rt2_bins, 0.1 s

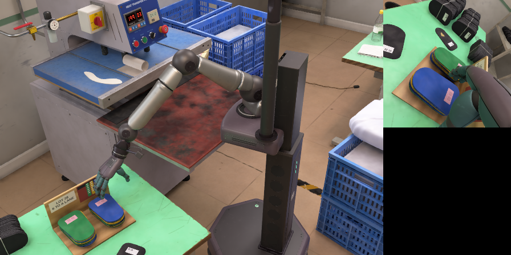R 426 549 130, 0 0 -100, 30 95 0, 96, tips 15 -18 120, 21 111 121, 4 112 122, -13 112 118, -28 110 99. Base. Camera -477 1481 1296, 41 -71 -58, -88 -47 -5

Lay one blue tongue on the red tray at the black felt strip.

0 127 130 125 128 128 128 0 128 128 128 128 128 128 128 128 128 128 128 128 128 128 128 128 128 128
